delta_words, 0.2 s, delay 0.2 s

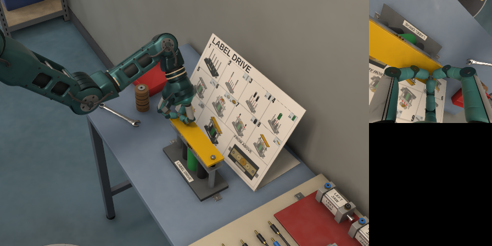R -9 1113 1046, 0 100 1, -59 -1 81, 10, tips 0 -13 136, 12 7 136, -12 7 137. Base. Camera 1263, 0 74 68, 100 -1 0

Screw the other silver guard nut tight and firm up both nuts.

R right 1 up 16 tipnear 1 ccw 30 close 3t500500500i499500500m502499500 B500500500
